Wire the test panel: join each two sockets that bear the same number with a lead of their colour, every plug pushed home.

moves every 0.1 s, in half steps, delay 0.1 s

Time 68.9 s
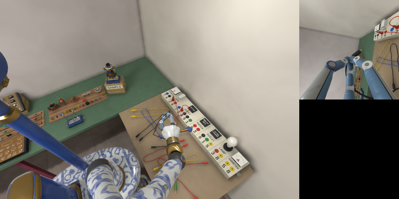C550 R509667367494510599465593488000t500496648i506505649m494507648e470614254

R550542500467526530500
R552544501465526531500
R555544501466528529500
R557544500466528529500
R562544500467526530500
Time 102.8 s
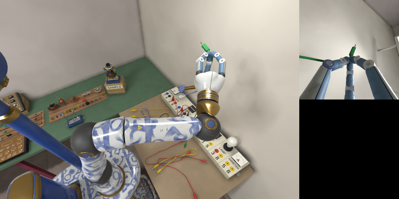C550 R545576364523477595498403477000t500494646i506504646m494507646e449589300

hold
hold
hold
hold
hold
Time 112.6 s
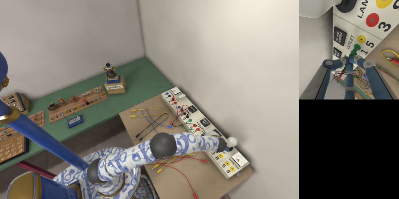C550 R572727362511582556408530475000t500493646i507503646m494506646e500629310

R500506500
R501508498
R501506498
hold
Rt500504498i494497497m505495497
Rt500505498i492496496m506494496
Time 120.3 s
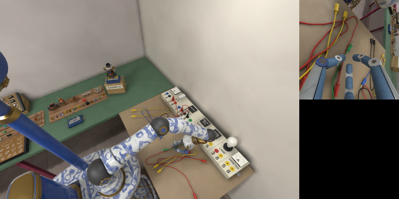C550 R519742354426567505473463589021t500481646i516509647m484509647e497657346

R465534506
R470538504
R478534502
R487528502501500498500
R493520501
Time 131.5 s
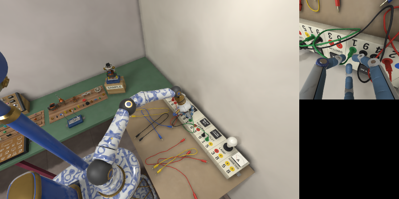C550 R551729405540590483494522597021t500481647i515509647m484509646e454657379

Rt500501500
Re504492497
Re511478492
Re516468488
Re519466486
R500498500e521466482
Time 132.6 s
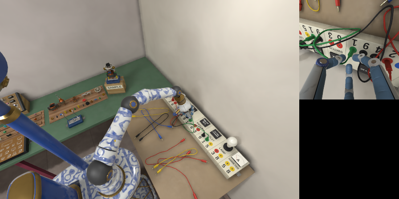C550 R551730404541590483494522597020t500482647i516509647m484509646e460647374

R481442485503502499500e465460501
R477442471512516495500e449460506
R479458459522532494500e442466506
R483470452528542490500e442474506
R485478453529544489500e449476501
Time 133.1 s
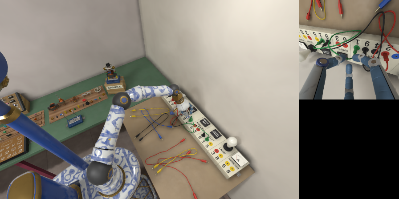C550 R546719399541590486506512599020t500482647i516509647m484509646e449639375

R485486453529544489500
R488490452531546490500
R490494456532546488500
R489498457530546487500
R489500457529544489500
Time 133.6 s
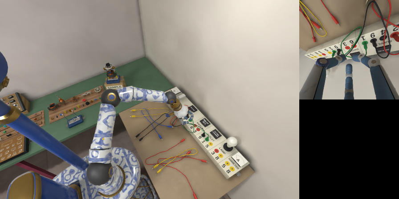C550 R543715386547588494547480586020t500482647i516509647m484509646e438631374

R491500458531544490500
R493502459531544490500
R494502462531544490500
R495504460532546488500
R495506460530544487500e490488494
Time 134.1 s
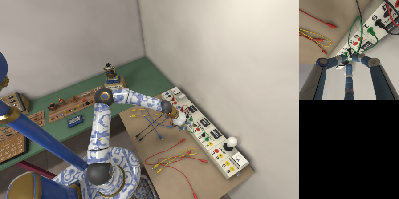C550 R540715375555583498573453549020t500482647i516509647m484509646e432627372

R495506463529544489500e495488493
R496506461531544490500e497490494
R496508461532544488500e501490494
R496510461532546488500e505486491
R499510461531546490500e514484487
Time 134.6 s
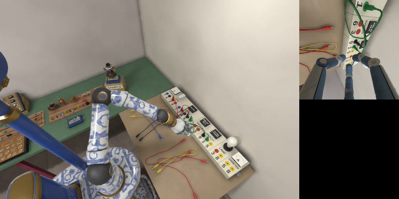C550 R539717365564577496577436498020t500482647i516509647m484509646e431624370

R499514461531544490500e512494495
R499516461530544487500e500516512
R501518462530546487500e498528520
R504520463531544490500e504528518
R505522462531544490500e510528515
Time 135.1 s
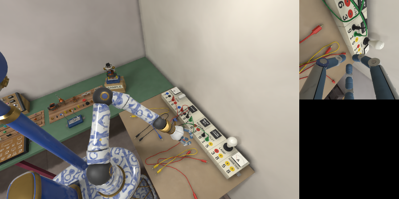C550 R540721353570571489555437444020t500482647i516509647m484509646e433627372

R507526463532544488500e516528513
R509532464532546488500e522532514
R512538466532544488500e525536516
R515544469529542489500e531538515
R517550473523532492500e536542513
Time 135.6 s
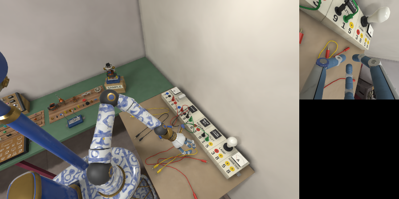C550 R543730343571567479517455412020t500482647i516509647m484509646e440636376

R519552478514520496500e537544511
R517544486505508498500e533536507
R512534491
R507520495
R504508497
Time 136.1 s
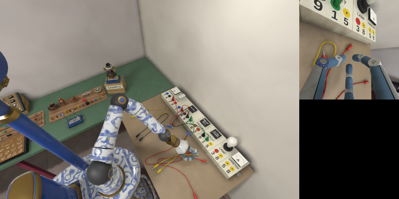C550 R547741338570567476504463407020t500482647i516509647m484509646e447645378

hold
R500500500
hold
hold
R514510496
R528524490501500498500
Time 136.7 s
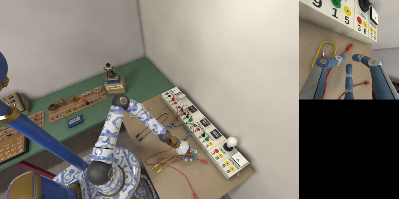C550 R548742338570567476504463407020t500482647i516509647m484509646e447646378

R534534489501498498500
R530538491
R520536493
R512528495
R506520497
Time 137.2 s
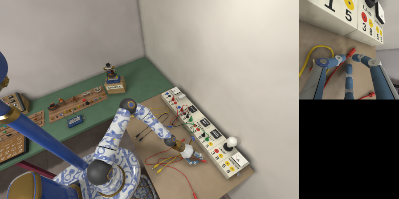C550 R555751336571567477505463407020t500482647i516509647m484509646e455655378

R503514499t500503500i497498500m502499500
R501512498t500504501i495497500m504498501
Rt500503501
R500510496t500502501i495497499m503496500
Rt500502501i495497499m503496500
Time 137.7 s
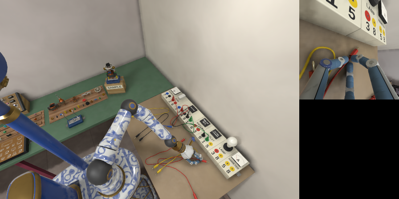C550 R556753336571567477505463407008t500490645i511506647m490509646e456658378

R501508498t500501502i495497500m502496500
Rt500501502m502496501
Rt500502502i496497500m503495500
Rt500503501i494496499m504494499
Rt500504501m505494499
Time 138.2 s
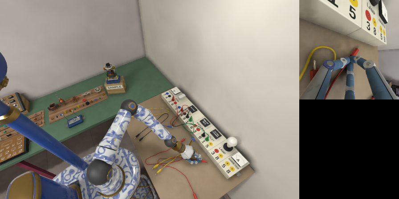C550 R555754336571566477505463407000t500495646i508505648m493508648e456658378

Rt500501500i494496498m502495498
Rt500504498i491494495m507492496
R505502496t500508495i486491491m511489492
R506492494t500507497i488492493m510490494
R509476496
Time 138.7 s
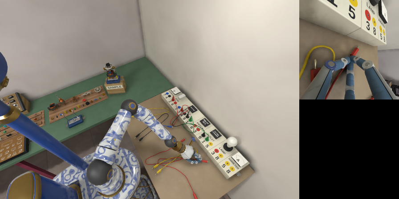C550 R556753335571567477505463407000t500496647i506505648m494507648e457658378

R509460496
R509456496t500507497i490493494m509492494
R509460496t500505497i491494495m507493495
R507472499
R503486499
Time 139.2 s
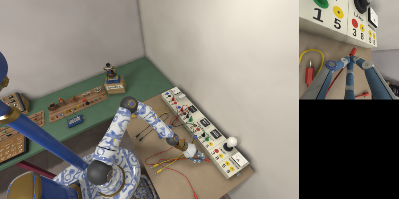C550 R558744334571567477505463407000t500495647i507505649m494506649e458649375

hold
hold
hold
R489478503498500499500t500506497
R476452507497502498500m508493495
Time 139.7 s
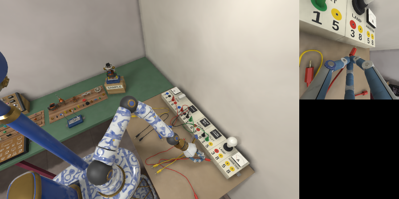C550 R558742334571567477505463407000t500495647i507504649m494506648e458647375

R463432509493504496500
R455420511490506494500t500507497i490494494
R449412513484508491500t500508497i489493494m509492494
R444406515483510490500t500509496i488492493m511491493
R441404515481512489500t500509495i486491492m512491492e390482501
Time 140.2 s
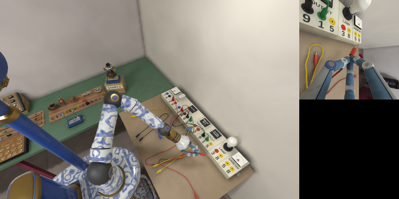C550 R546721337573560468498454411000t500495647i506505649m494506648e440637376

R442404514480512487500t500510494i485491490m513490491e395490496
R447404514478512486500t500511494i484490490m514489490
R446406516477514487500
R445404517476514486500
R446404516474514485500
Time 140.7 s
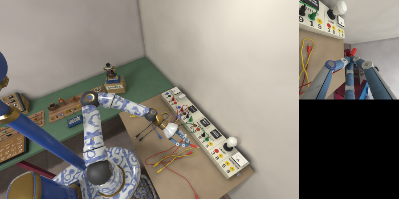C550 R531694341574545450484440422000t500495647i505504649m494506648e413632374

R447404514475514484500
R448404515475514484500
R448404515476514486500e455512486
R451402514476514486500e461512488
R452400512475516484500e468516491
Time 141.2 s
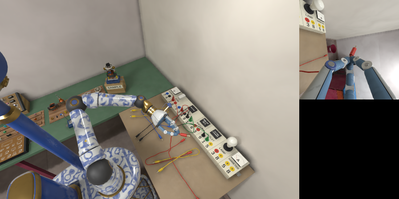C550 R516668344571523434467427439000t500496647i505505649m494506648e395635369

R454400513475514484500
R456400512476514485500
R457400511476514485500
R459398512476514486500
R459396512477512487500
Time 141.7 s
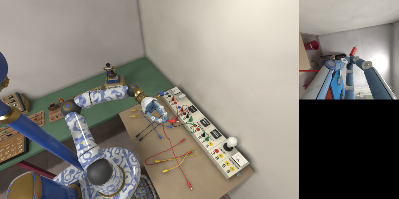C550 R504640347564499423451422461000t500496647i505505649m494506648e387637367

R463394509480512487500e495500497
R466392508480512487500e501494498
R470392509481510489500
R472390510483508490500
R476390507
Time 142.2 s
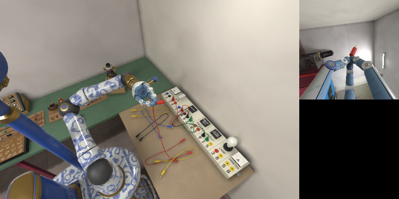C550 R494610349555480419441422479000t500496647i505505649m494506648e386636365

R481392505493502496500
R486402504
R491414504
R494430503
R497446501
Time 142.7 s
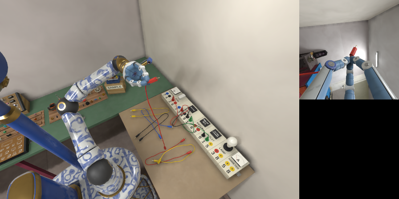C550 R489584350554476419439422483000t500496647i505505649m494506648e389628362

R500462500
R500472500e509486496
R498484499e505490496
R500494500e503496499
R500498500
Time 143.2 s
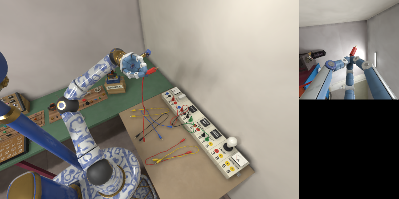C550 R489576350554475419439423483000t500496647i505505649m494506648e392624361

hold
hold
hold
hold
hold
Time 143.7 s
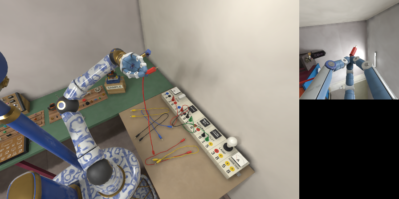C550 R489575350554475419439423484000t500496647i505505649m494506648e392624361

hold
hold
hold
hold
hold
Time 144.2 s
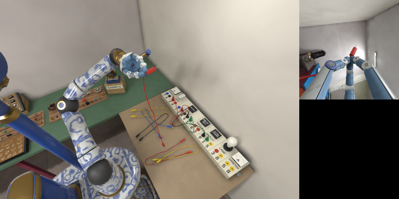C550 R489575350554475419439423484000t500496647i505505649m494506648e392624361

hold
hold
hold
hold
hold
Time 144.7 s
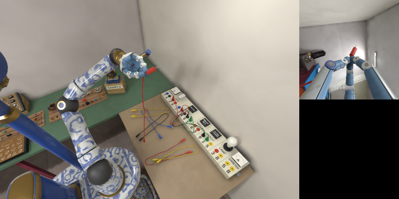C550 R489575350554475419439423484000t500496647i505505649m494506648e392624361

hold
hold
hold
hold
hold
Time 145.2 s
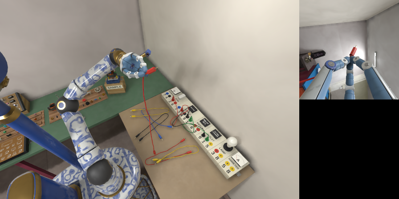C550 R489575350554475419439423484000t500496647i505505649m494506648e392624361

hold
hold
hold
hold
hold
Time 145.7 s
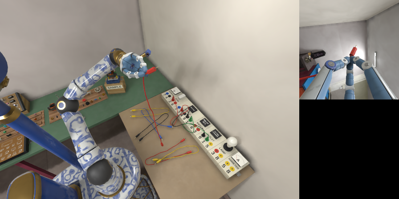C550 R489575350554475419439423484000t500495647i505505649m494506648e392624361

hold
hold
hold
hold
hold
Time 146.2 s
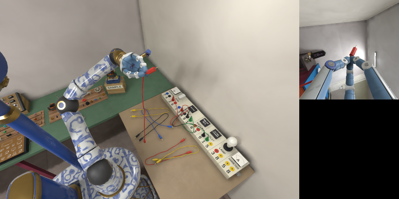C550 R489575350554475419439423484000t500495647i505505649m494506648e392624361

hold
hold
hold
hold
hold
